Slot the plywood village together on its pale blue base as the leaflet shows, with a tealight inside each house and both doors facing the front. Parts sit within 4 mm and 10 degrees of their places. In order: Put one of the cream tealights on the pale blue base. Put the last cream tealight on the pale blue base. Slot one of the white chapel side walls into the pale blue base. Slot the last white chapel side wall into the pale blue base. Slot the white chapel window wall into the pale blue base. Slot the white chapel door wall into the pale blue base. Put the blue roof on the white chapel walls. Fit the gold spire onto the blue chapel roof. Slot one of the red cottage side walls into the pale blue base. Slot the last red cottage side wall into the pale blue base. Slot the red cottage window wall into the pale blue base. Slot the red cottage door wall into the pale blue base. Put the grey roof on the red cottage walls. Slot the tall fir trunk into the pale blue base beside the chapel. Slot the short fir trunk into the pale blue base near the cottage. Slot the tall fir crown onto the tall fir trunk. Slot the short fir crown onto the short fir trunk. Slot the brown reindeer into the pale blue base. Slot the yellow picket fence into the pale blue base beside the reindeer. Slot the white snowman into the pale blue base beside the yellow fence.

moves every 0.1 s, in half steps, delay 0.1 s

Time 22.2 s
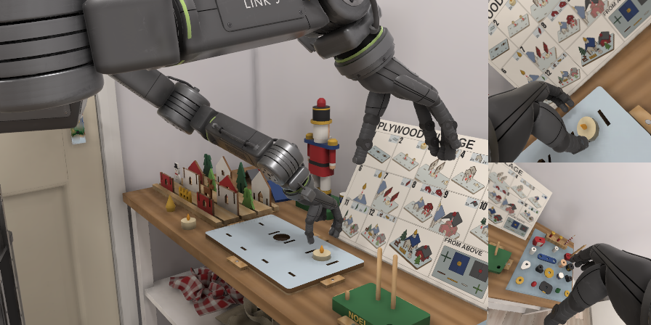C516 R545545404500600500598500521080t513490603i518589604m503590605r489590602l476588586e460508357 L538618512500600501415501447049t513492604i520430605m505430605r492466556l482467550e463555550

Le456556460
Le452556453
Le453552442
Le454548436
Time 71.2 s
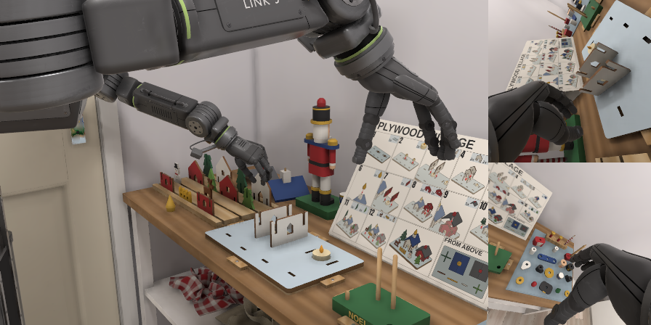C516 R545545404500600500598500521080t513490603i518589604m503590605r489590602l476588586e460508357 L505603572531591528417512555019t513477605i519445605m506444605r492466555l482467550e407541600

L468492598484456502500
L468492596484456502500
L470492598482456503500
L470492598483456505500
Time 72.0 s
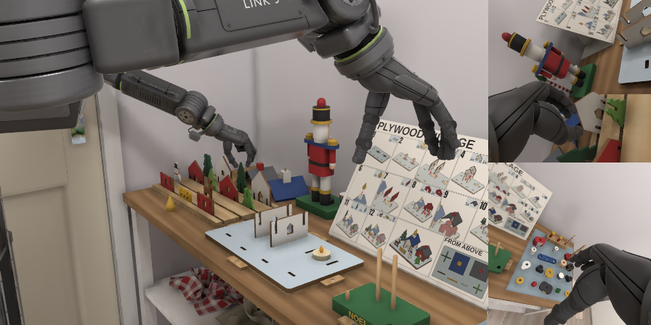C516 R545545405500600500598500521080t513490603i518589604m503590605r489590602l476588586e460508357 L495601602516596521401514508019t513477605i519445605m506444605r492466555l482467550e398530603

L468492598484456502500
L468492596482456503500
L468492598482456503500
L466492598483454505500
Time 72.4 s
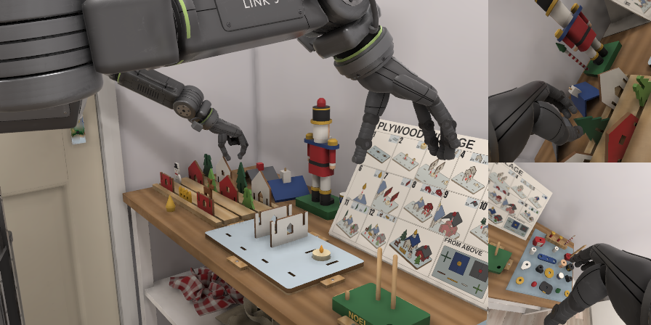C516 R545545405500600500598500521080t513490603i518589604m503590605r489590602l476588586e460508357 L489600618510598514403512481019t513477605i519445605m506444605r492466555l482467550e397525605

L468492596484456504500
L469492590484456504500
L472502579486460502500
L476516568488468502500
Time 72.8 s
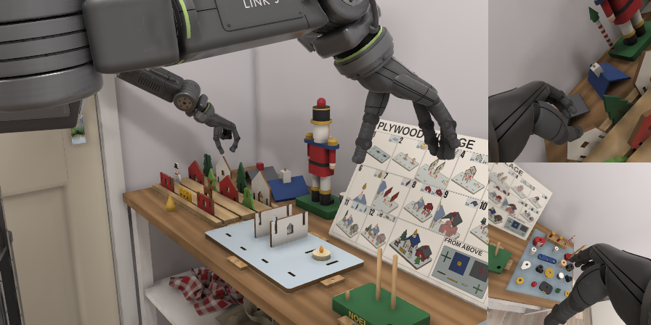C516 R545545405500600500598500521080t513490603i518589604m503590605r489590602l476588586e460508357 L484600635505600505412506454019t513477605i519445605m506444605r492466555l482467550e397521606

L482524551492478501500
hold
L494508513
hold
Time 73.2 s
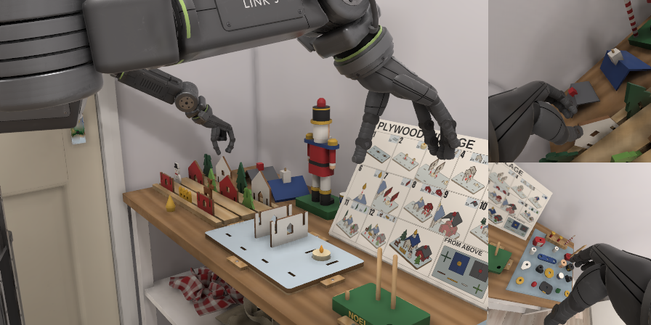C516 R545545405500600500598500521080t513490603i518589604m503590605r489590602l476588586e460508357 L481603642504600502416504445019t513477605i519445605m506444605r492466555l482467550e398524605

hold
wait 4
L499498496
hold
hold
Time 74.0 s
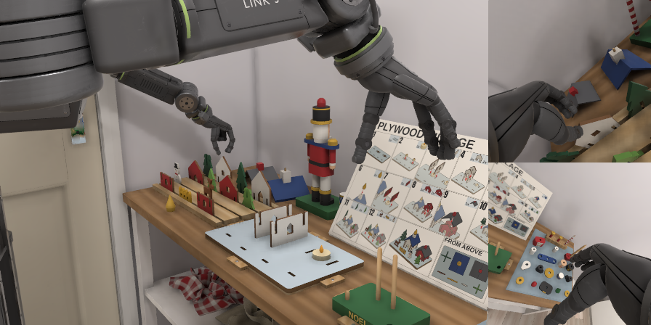C516 R545545405500600500598500521080t513490603i518589604m503590605r489590602l476588586e460508357 L481603642504600502416504445019t513477605i519445605m506444605r492466555l482467550e398524605

hold
hold
L498514498
L496530499
L496540499
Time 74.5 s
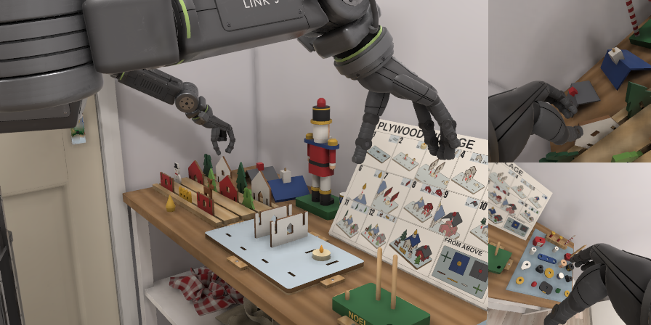C516 R545545405500600500598500521080t513490603i518589604m503590605r489590602l476588586e460508357 L481603642504600502416504445019t513477605i519445605m506444605r492466555l482467550e398525605

L498540498
L500528498
L500514500500500500500
L498504500
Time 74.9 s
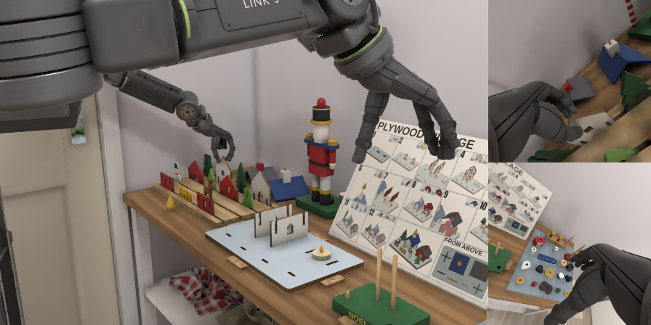C516 R545545405500600500598500521080t513490603i518589604m503590605r489590602l476588586e460508357 L481610641504600502416504445019t513477605i519445605m506444605r492466555l482467550e399530604

hold
hold
Lt500496499i500502500m500502500
Lt500494499i500504500m500504500
Lt500495500m500504500
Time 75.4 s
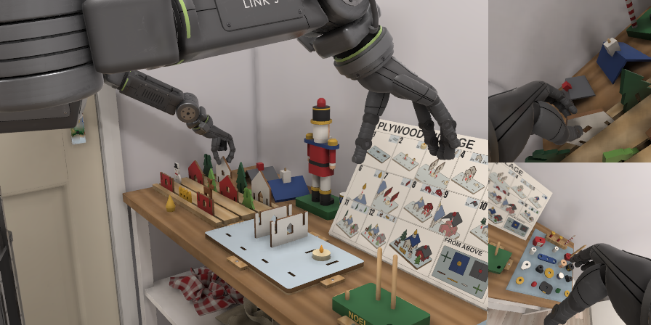C516 R545545405500600500598500521080t513490603i518589604m503590605r489590602l476588586e460508357 L481610642503600502416504445017t513475604i520446605m506445605r492466555l482467550e400531603

Lt500497500i500504500m500504500
L498498498t500497500i500504500m500504500
Lt500496500i500504500m500504500
Li500504500m500505500
